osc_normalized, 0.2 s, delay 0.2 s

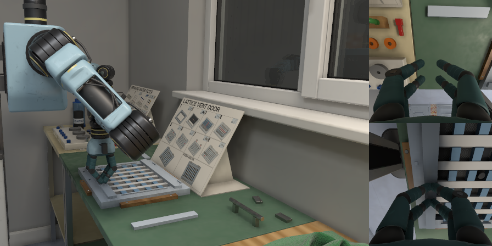R 217 -72 44, 1 0 -100, 100 1 1, 0, tips 19 -4 130, 19 6 130, -19 5 130, -19 -5 130. L 352 374 137, 0 0 -100, 0 -100 0, 21, tips 19 19 131, 19 -19 131, -19 -19 131, -19 19 131. Base. Camera -47 -1134 421, 46 87 -18, 89 -46 3

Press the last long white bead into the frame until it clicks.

[0.003, 0.002, 0.075, 0.000, 0.000, 0.000, 0.99, 0.000, 0.000, 0.000, 0.000, 0.000, 0.000, 0.000, 0.000, 0.000, 0.000, 0.000, 0.000, 0.003, -0.001, -0.001, 0.000, 0.000, 0.000, 0.61, 0.000, 0.000, 0.000, 0.000, 0.000, 0.000, 0.000, 0.000, 0.000, 0.000, 0.000, 0.000, 0.000, 0.000, 0.000]
